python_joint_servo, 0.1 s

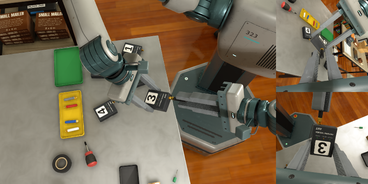R joints -31 118 42 120 143 -69 -53, 428 -258 1020, -14 50 -85, 99 7 -12, 54. L joints 133 18 -117 128 17 -1 -8, 412 -174 1069, 0 -86 -51, -35 -48 81, 19. Torso joints 574. Camera 705 -176 1750, -35 -17 -92, -42 91 0
right.servo_j([-0.546, 2.064, 0.725, 2.099, 2.491, -1.212, -0.928])
right.gripper.move(0.054)
left.servo_j([2.315, 0.322, -2.049, 2.230, 0.298, -0.020, -0.144])
left.gripper.move(0.019)
torso.move(0.574)

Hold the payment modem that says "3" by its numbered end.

right.servo_j([-0.546, 2.064, 0.725, 2.098, 2.492, -1.212, -0.928])
right.gripper.move(0.044)
left.servo_j([2.303, 0.330, -2.038, 2.234, 0.549, -0.031, 0.111])
